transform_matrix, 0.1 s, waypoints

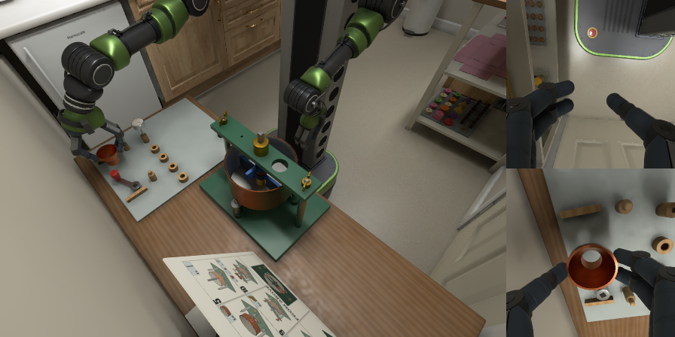R 689 -54 887, 1 0 -100, -100 9 -1, 48, tips 0 -32 145, 12 33 147, -12 32 146. L 153 220 726, 0 0 -100, -100 1 0, 36, tips 0 27 146, 12 -26 147, -12 -26 147. Base. Camera 711 583 1429, -39 -46 -80, -73 68 -4
right matrix: -0.085 -0.996 0.007 0.689 -0.996 0.085 0.005 -0.054 -0.005 -0.007 -1.000 0.887; gripper: 0.048; thumb: 0.000 -0.032 0.145; index: 0.012 0.033 0.147; middle: -0.012 0.032 0.146
left matrix: -0.005 -1.000 0.000 0.153 -1.000 0.005 -0.002 0.220 0.002 0.000 -1.000 0.726; gripper: 0.036; thumb: 0.000 0.027 0.146; index: 0.012 -0.026 0.147; middle: -0.012 -0.026 0.147
base: 0.000 0.000 0.000

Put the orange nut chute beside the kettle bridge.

right matrix: -0.083 -0.997 -0.004 0.670 -0.997 0.083 0.002 0.032 -0.001 0.004 -1.000 0.954; gripper: 0.033; thumb: 0.000 -0.021 0.143; index: 0.012 0.022 0.145; middle: -0.012 0.022 0.144
left matrix: -0.007 -1.000 0.008 0.153 -1.000 0.007 -0.008 0.221 0.008 -0.009 -1.000 0.726; gripper: 0.037; thumb: 0.000 0.027 0.145
base: 0.000 0.000 -0.001
